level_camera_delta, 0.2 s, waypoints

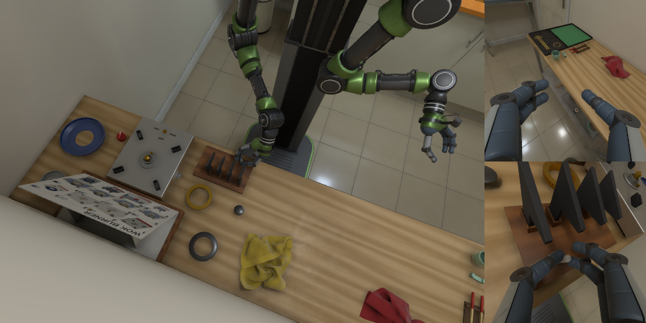R 48 1143 487, -68 69 -24, -66 -43 62, 6, tips 0 -10 145, 12 19 147, -12 9 144. L 718 880 416, 42 57 -70, -86 0 -52, 50, tips 0 34 145, 12 -33 147, -12 -33 147. Base. Camera 1190, 4 92 39, 100 -4 0

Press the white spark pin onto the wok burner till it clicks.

R500500500500500500494t500520490i500500500m500477486 L500500500500500500501t500500500i500500499m500500499 B500500500
